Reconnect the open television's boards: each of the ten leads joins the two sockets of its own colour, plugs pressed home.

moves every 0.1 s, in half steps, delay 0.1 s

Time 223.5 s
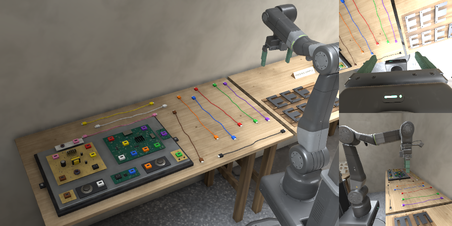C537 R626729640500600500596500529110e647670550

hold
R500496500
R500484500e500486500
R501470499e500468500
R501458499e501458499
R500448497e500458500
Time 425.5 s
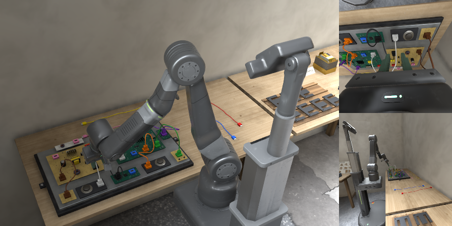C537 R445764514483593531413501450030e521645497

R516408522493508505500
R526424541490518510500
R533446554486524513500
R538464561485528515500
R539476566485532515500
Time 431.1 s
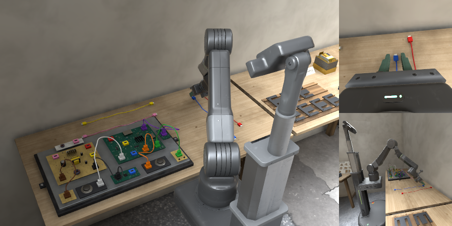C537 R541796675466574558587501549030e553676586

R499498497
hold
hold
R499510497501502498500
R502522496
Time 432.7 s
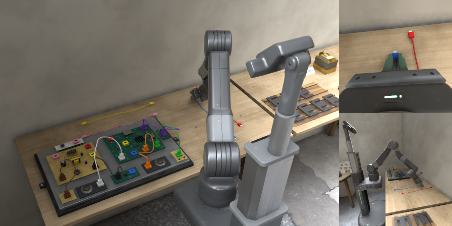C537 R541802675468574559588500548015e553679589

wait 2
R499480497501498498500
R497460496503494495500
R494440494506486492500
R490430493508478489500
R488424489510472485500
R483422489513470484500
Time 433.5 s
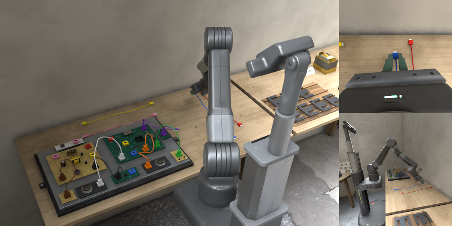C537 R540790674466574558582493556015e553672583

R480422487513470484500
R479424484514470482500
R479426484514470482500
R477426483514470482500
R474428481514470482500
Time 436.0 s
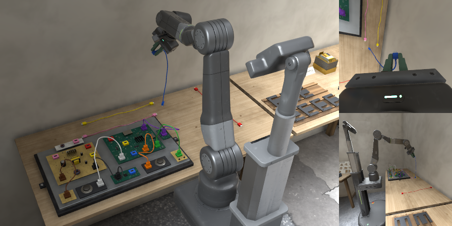C537 R490718641455580538436441549015e542644533

R446492462507468483500
R446494462508468481500
R446494460507468483500
R446496460507468483500
R446500462508468481500
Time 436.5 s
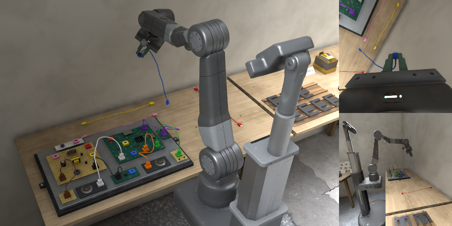C537 R475716631458585531416451523015e538644531

R444500461508468481500
R444500461507468483500
R446504460507468483500
R448504461508468484500
R446506460508468484500
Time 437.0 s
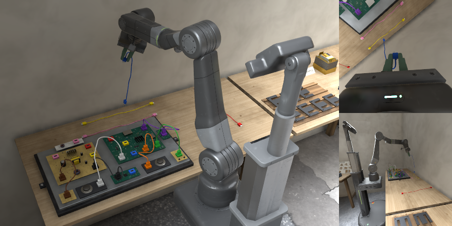C537 R460717621465590525406466492015e531645530

R446510460508468481500
R448514461506468480500
R451516460506470480500
R455522458506470480500
R460530456507472479500
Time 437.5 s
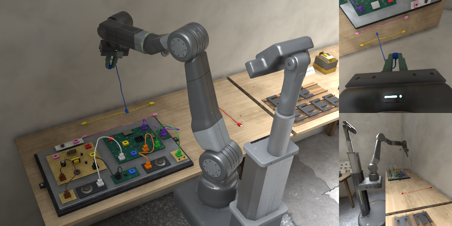C537 R445720610474594522409484462015e522648530

R470540454509480475500
R480546453514490474500
R494544456521500477500
R508540459528508481500
R520536458533512486500
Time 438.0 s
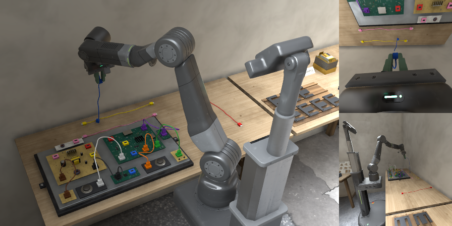C537 R437731598493595531415510449015e513651527

R526534460535510489500
R533532459536506492500
R539532457537502495500
R545532454536496501500
R549532451534492504500
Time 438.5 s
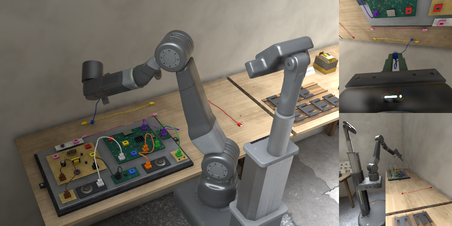C537 R444741587505580560413533463015e513649518

R554532450530486512500
R559536445526482516500
R563542441517480523500
R563546441506480528500
R561554444493484530500
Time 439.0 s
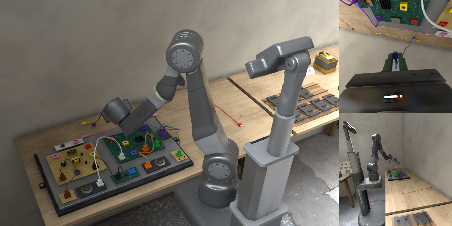C537 R459751572487560579414533460015e521645512

R557562449482490529500
R544574460475496525500
R533580472474500520500
R519578485481502510500
R507570495491502504500
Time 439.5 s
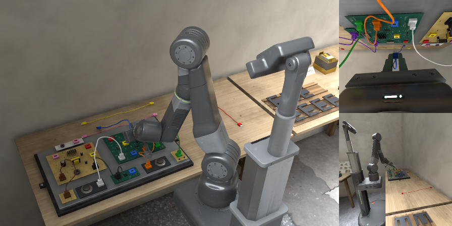C537 R472769559465565567413505451015e522645518

R500554500496502503500
R502534501
R502516501
hold
hold
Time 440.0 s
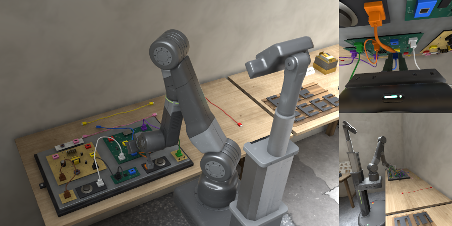C537 R473782558465567565413501452015e508653527

hold
hold
hold
R504500502
hold
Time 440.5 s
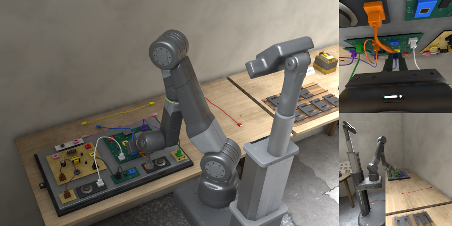C537 R473782558465567565413501452015e508653527

hold
hold
hold
hold
hold
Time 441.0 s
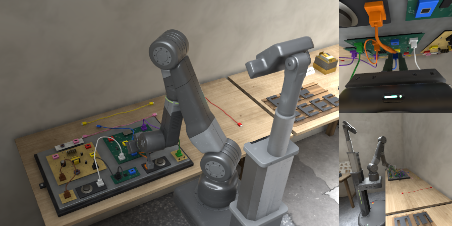C537 R473782559465567565412501452015e508653528

hold
hold
hold
hold
hold
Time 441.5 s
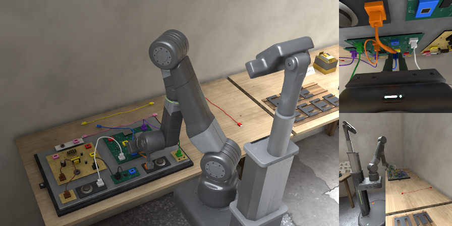C537 R473782559465567565413501452015e508653528

hold
hold
hold
hold
hold
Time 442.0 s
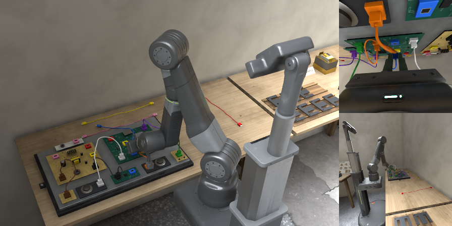C537 R473782559465567565413501452015e508653528

hold
hold
hold
hold
R503512499
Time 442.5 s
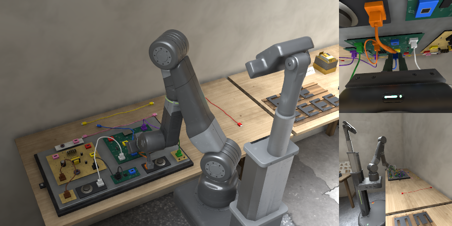C537 R473782559465567565413501452015e508653528

R503522495
R502526496500498500500
R501524498
R502522501
R502518501
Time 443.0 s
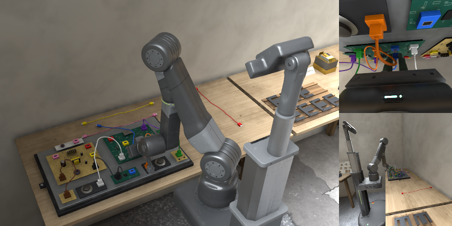C537 R473787558464567565413501451015e502658531

R502518501
R502522501
R502522501
hold
hold
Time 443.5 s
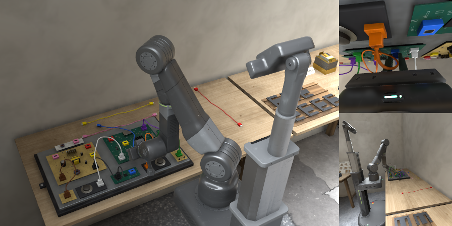C537 R473789558463566566413500451015e497661533

hold
hold
hold
hold
hold
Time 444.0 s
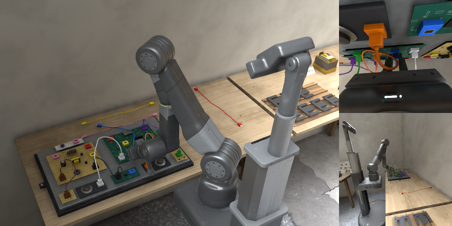C537 R473789558463565566413500451015e497661533

hold
hold
hold
hold
hold
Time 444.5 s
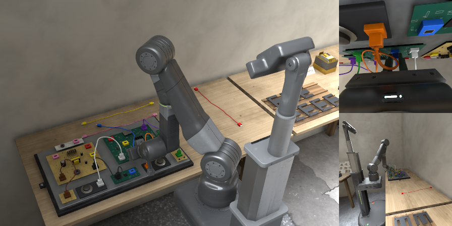C537 R473789558463565566413500451015e497661533

hold
R502506501
R502500501
R502498501
hold
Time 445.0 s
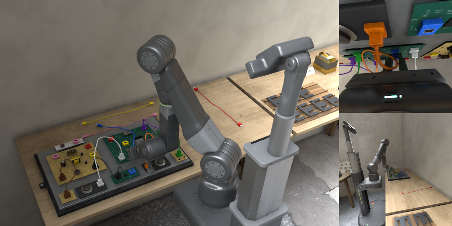C537 R473789558463567565413500451015e499660533

hold
hold
hold
hold
R502498501502500501515
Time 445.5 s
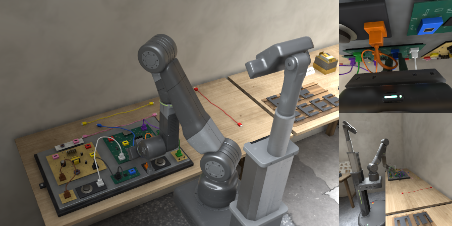C537 R473789558464567564413500451015e499660533

hold
hold
R502498501500502500500
hold
hold
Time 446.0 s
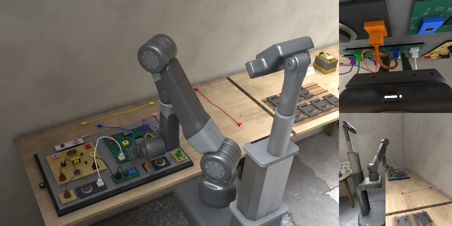C537 R473789558464567565413500451030e499660533

hold
hold
hold
R501498498
hold
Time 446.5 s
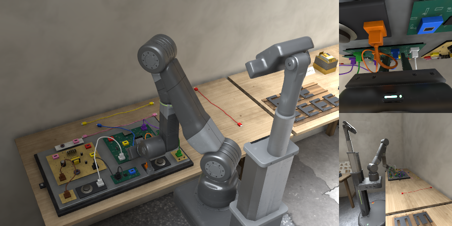C537 R473789558464567565413500451030e499660533

R502498501
R502492501502500496500
R503480499507498488500
R503468499507498479500
R503460499506500472500
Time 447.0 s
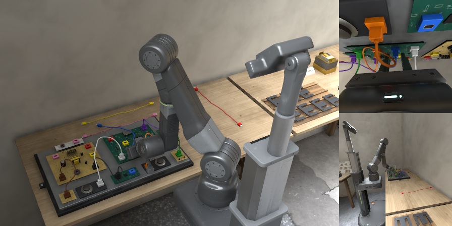C537 R473787558467567566413505451030e501658529

R503456499500502470500
R503456499491506475500
R503458499482506479500
R504460497473506488500
R504460497467508498500
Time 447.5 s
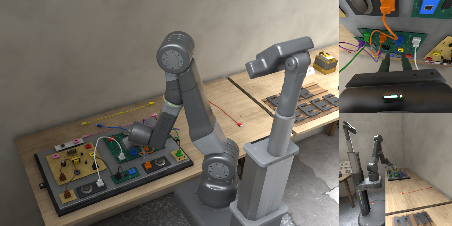C537 R473776558485576563416523452030e516647514

R503460499464508508500
R504460502467506514500
R504458500473510522500
R503454499479514527500
R502448501485518528500
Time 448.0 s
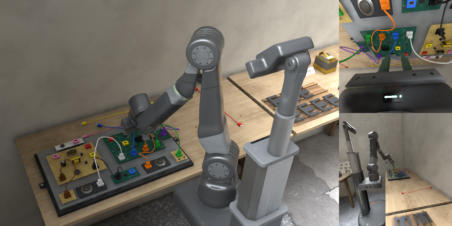C537 R474765558480590538412500453030e537641510

R502444501488522527500
R502444501488524527500
R498446504489522528500
R495446509490522527500
R490448515489524526500
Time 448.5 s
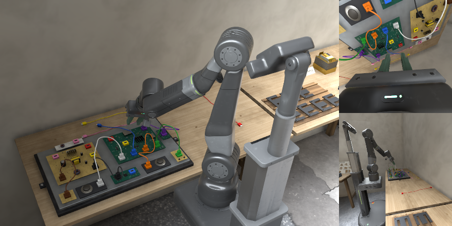C537 R473750558462587532408470473030e556639505

R483454523487526525500
R476460532485526524500
R469470538484526521500
R466478543483528518500
R464484546482528517500
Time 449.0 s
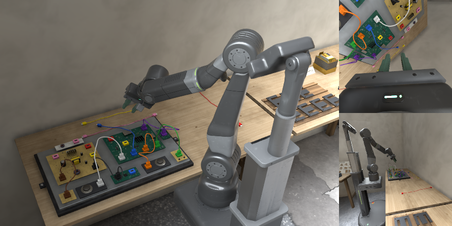C537 R468738565451581532414448500030e560639503

R461488547482528517500
R460492549482528517500
R459494551482528517500
R459496551481526519500
R459498551481526519500
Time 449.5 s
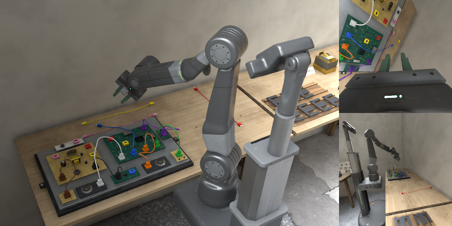C537 R457735578446578531428438532030e548640509

R460502554481526519500
R458508553479526518500
R459516551478526516500
R460522549478526516500
R464530546477524517500
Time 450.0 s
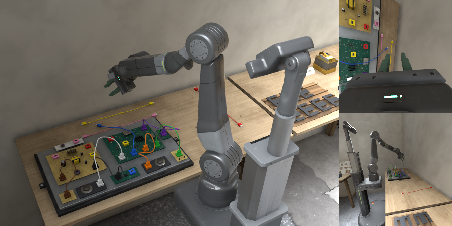C537 R445737592441575530450437560030e535642519

R465538545475524516500
R469546540475524514500
R472550535476524512500
R476554532476524512500
R478558529474524511500
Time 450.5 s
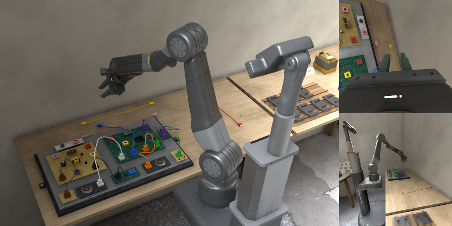C537 R436748604438573527475449582030e521649532

R481562524473526513500
R482562520474524511500
R486562518474524511500
R490568515475522509500
R493578510480518508500
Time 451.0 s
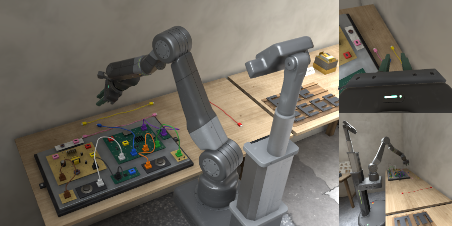C537 R430766611436573523501470595030e510658544

R496588507486512504500
R497588505494506503500
R499580502
R503560499
R504540497
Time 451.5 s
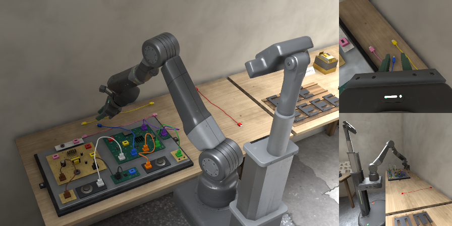C537 R428789613435573522511481598030e501670557

R504518497
R503504499
hold
hold
R500512500494502499500
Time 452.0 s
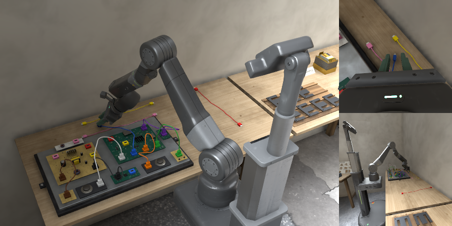C537 R428794613435573522511481598030e499673559

R502524501489504499500
R503526499491504500500
R503520499495502502500
R501512498
hold
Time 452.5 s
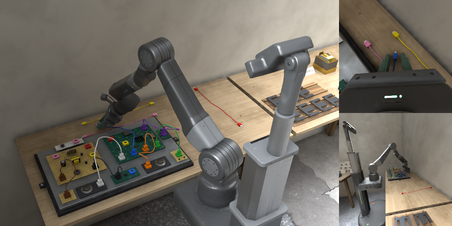C537 R428800613435574518513488598030e497677562

hold
R503498499500500500470
R503498499
hold
R501498498
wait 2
